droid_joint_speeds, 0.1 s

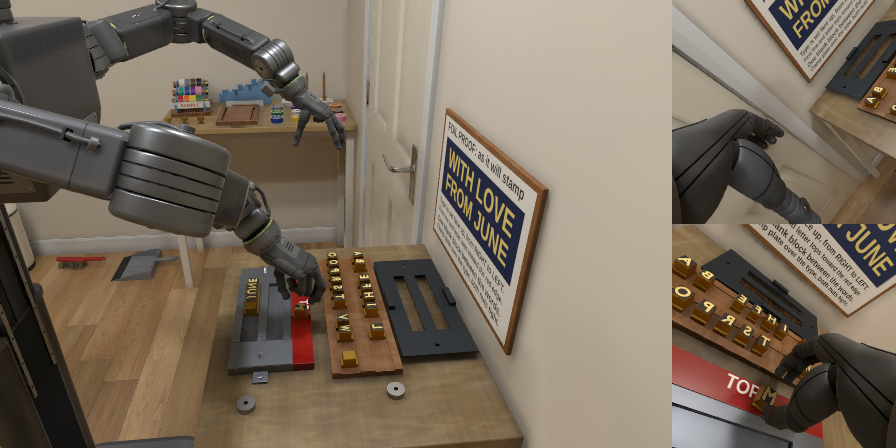R joints 86 29 -121 115 34 -77 119, 469 -95 61, 0 0 -100, 97 -25 0, 32, tips 13 17 104, 20 61 105, 5 62 105, -8 34 55, -18 33 50. L joints 113 66 -122 113 70 -45 42, 529 264 213, 0 0 -100, -97 26 0, 81, tips 13 10 103, 18 -89 104, 3 -90 105, -11 -90 102, -24 -88 86. Torso joints 856. Base. Camera 462 -766 555, 9 88 -47, 99 -11 0

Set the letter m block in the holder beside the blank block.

[-0.09, -0.04, -0.04, -0.09, -0.09, 0.04, 0.03, 0.62, 0.006, 0.024, 0.000, 0.000, -0.012, -0.001, 0.000, -0.025, 0.000, 0.000, 0.000, 0.000, 0.000, 0.000, 0.000, 0.00, 0.00, 0.00, 0.00, 0.00, 0.00, -0.01, 0.00, 0.000, 0.000, 0.000, 0.000, 0.000, 0.000, 0.000, 0.000, 0.000, 0.000, 0.000, 0.000, 0.000, 0.000, 0.000, 0.000, 0.000, 0.000, 0.00]
